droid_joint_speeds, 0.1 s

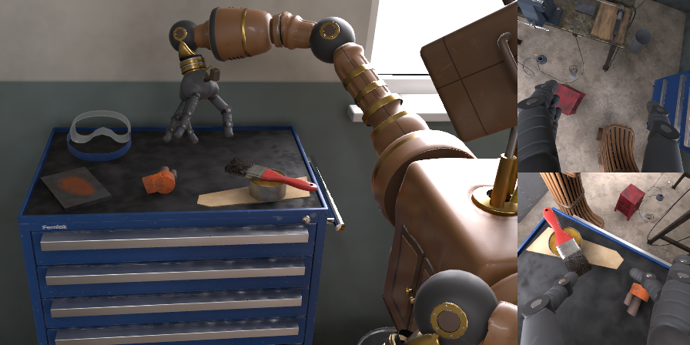R joints -28 132 64 -16 105 128, 471 -513 140, -23 53 -82, 85 52 10, 79, tips 0 -49 145, 23 100 132, 0 47 147, -23 102 129. L joints 29 116 135 106 -72 145, 415 369 166, 51 4 -86, 19 -98 7, 126, tips 0 76 145, 23 -74 147, 0 -74 147, -23 -74 147. Torso joints 618. Camera 550 768 744, -13 -87 -48, -99 12 5

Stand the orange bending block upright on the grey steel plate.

[-0.38, -0.03, -0.39, 0.56, -0.36, 0.47, 0.37, 0.000, 0.000, 0.000, 0.000, 0.000, 0.000, 0.000, 0.000, 0.000, 0.000, 0.000, 0.000, 0.04, -0.06, 0.01, -0.02, -0.06, 0.01, 0.00, 0.000, 0.000, 0.000, 0.000, 0.000, 0.000, 0.000, 0.000, 0.000, 0.000, 0.000, 0.000, 0.000]
